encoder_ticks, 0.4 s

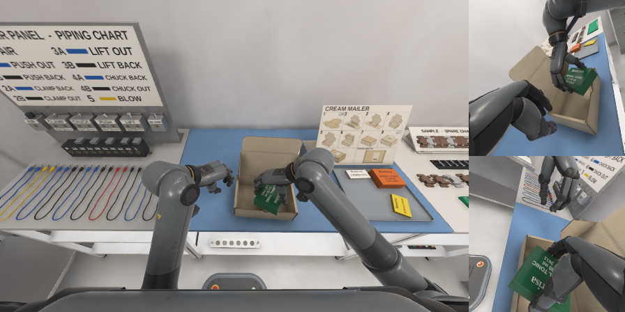R joints 1 38 -21 137 50 -87 -8, 399 -129 993, -13 -5 -99, 52 85 -11, 86, tips 16 -9 123, 28 94 126, 6 92 125, -17 92 121. L joints -11 -2 -29 144 13 -90 -21, 402 39 1053, 14 -16 -98, -64 74 -21, 21, tips 17 -28 124, 25 -65 125, 6 -66 125, -14 -66 121. Torso joints 764. Base. Head 0 49. Camera 129 0 1516, 66 0 -75, 0 -100 0
2062,2479,1812,3612,2622,1056,1953,86,16,-9,123,28,94,126,6,92,125,-17,92,121,1919,2022,1713,3682,2193,1026,1806,21,17,-28,124,25,-65,125,6,-66,125,-14,-66,121,764,0,0,2048,2047,2601

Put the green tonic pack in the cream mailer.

2062,2442,1737,3622,2416,1055,2157,71,14,0,125,29,94,126,6,85,124,-17,89,121,1918,2022,1712,3683,2192,1026,1806,21,17,-28,124,25,-66,125,6,-66,125,-14,-66,121,764,0,0,2048,2046,2601
